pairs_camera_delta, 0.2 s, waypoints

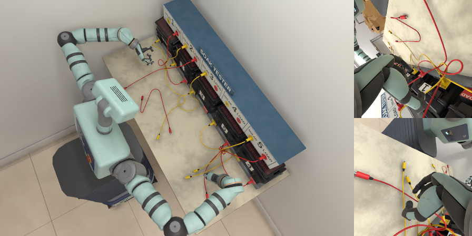R 182 296 1148, 24 20 95, -89 -34 29, 12, tips 14 22 90, 14 57 92, 5 37 62. L -138 -358 1348, 88 -2 48, -5 -100 5, 37, tips 12 -5 95, 12 -73 96, 5 -36 62. Base. Camera 1265, 2 -38 -93

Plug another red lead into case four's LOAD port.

R: position x=-18 y=-6 z=+2 rotation rx=-3.6 ry=-4.2 rz=+13.5 grip=-1 thumb thumb_x=+0 thumb_y=+0 thumb_z=+0 index index_x=+0 index_y=+0 index_z=+0 middle middle_x=+0 middle_y=+0 middle_z=+0 | L: position x=-15 y=-5 z=+15 rotation rx=-8.7 ry=-4.5 rz=-9.7 grip=+1 thumb thumb_x=+1 thumb_y=+0 thumb_z=+1 index index_x=+1 index_y=+0 index_z=+0 middle middle_x=+0 middle_y=+0 middle_z=+0 | base forward=+0 left=+0 turn_left=+0.0
